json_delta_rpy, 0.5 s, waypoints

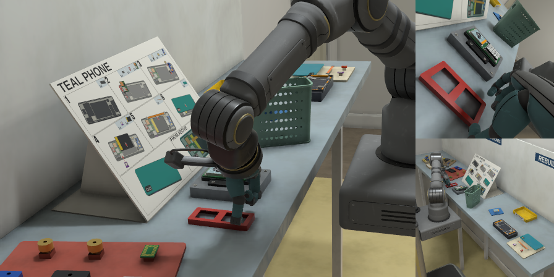R 286 355 15, 1 0 -100, 0 -100 0, 32, tips 13 8 91, 13 70 92, 5 36 62. Base. Camera 14 1137 440, 36 -87 -34, -93 -36 -7

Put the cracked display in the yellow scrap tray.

{"arm": {"position": {"x": 50.9, "y": -70.6, "z": 35.5}, "thumb": {"thumb_x": -0.2, "thumb_y": -0.7, "thumb_z": -0.3}, "index": {"index_x": 0.0, "index_y": -0.2, "index_z": 0.0}, "middle": {"middle_x": 0.0, "middle_y": 0.0, "middle_z": 0.1}}}
